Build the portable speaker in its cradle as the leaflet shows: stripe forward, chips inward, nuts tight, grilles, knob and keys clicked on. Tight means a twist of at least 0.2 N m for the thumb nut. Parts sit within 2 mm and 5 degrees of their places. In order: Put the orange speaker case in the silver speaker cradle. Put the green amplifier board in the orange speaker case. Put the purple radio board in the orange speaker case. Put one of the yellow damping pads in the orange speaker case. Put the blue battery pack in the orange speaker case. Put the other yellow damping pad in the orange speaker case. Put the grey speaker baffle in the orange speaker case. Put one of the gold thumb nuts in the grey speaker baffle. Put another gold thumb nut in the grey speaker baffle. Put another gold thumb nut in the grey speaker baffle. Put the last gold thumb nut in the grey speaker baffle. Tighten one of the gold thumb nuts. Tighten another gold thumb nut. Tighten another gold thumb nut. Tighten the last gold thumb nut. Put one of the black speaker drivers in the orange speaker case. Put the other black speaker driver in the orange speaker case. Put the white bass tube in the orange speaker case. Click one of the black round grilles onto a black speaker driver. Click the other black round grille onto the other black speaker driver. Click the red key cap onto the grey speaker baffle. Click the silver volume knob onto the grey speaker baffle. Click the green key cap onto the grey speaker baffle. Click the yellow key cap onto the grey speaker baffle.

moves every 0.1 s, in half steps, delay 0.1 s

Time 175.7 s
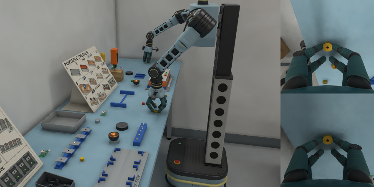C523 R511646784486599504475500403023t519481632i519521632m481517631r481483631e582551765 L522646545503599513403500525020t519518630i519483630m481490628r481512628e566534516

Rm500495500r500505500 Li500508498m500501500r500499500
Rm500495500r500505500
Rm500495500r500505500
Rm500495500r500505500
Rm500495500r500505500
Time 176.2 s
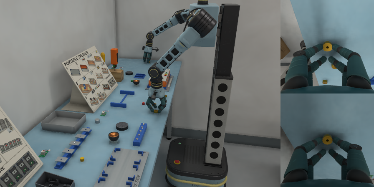C523 R511646783486599504475500403024t519481631i519520631m481510631r481490631e582551765 L522646545503599513403500525019t519518630i519483630m481491628r481511628e566534516

Ri500498500m500499500r500501500
Rt500504499i500493498m500495498r500505498
Rt500507497i500488496m500491495r500509495
hold
Rt500507498
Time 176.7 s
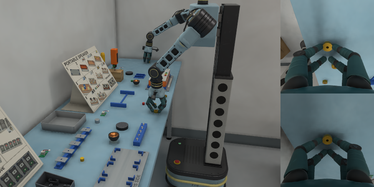C523 R511646783486599504475500403022t519482631i519519631m481506631r481494631e582551765 L522646545503599513403500525019t519518630i519483630m481491628r481511628e566534516

hold
hold
hold
hold
hold
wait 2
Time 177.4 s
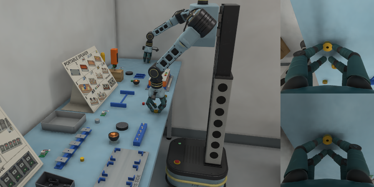C523 R511646783486599504475500403021t519482631i519519631m481506630r481494630e582551765 L522646545503599513403500525019t519518630i519483630m481491628r481511628e566534516

hold
R501478498 L503478499
R504458493 L501454505
R514438469 L489420522m500499501r500501501
R527432439 L479402546t500495499i500507498m500498501r500502501
R537438408 L463416578i500508498m500499500r500501501
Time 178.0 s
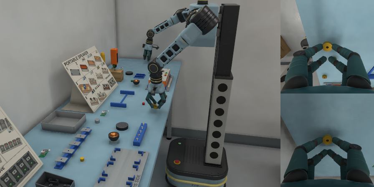C523 R512639781486599504475500403021t519482631i519519631m481506630r481494630e585548766 L521638547503599513403500525019t519518631i519482630m481491629r481511628e569531516

R542450388 L447442604t500494498i500509497m500501499r500499499
R545458375498500499500 L436470622m500502499r500498499
R548462370 L432488632t500495499i500508498m500501500r500499500
R549462368 L436494637502500501500t500497499i500505498m500497501r500504501
R550464371 L448496641t500498500m500496502
